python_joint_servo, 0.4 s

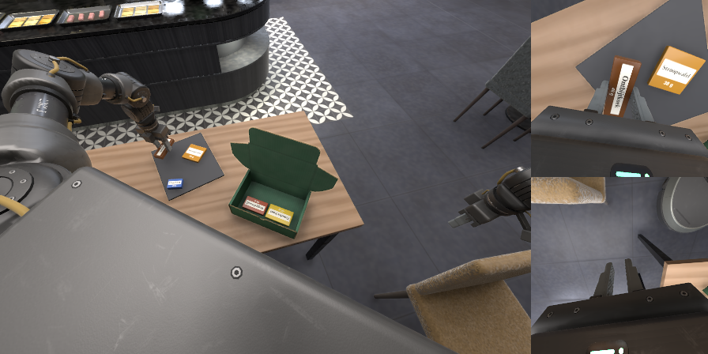R joints 90 44 -113 86 -68 2 83, 546 -384 170, 0 0 -100, -76 66 0, 20. L joints 78 63 -124 58 -47 17 -75, 438 671 69, 1 0 -100, 19 -98 0, 38. Torso joints 868. Base. Head 26 58. Camera 113 31 749, 47 23 -85, 44 -90 0
right.servo_j([1.577, 0.768, -1.965, 1.503, -1.184, 0.027, 1.454])
right.gripper.move(0.020)
left.servo_j([1.357, 1.092, -2.167, 1.013, -0.819, 0.293, -1.305])
left.gripper.move(0.038)
torso.move(0.868)
base.move(0.000, 0.000, 0.000)
head.move(0.453, 1.014)

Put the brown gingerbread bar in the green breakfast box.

right.servo_j([1.576, 0.768, -1.965, 1.502, -1.183, 0.027, 1.454])
left.servo_j([1.392, 1.179, -2.043, 1.420, -0.928, 0.020, -0.886])
left.gripper.move(0.034)
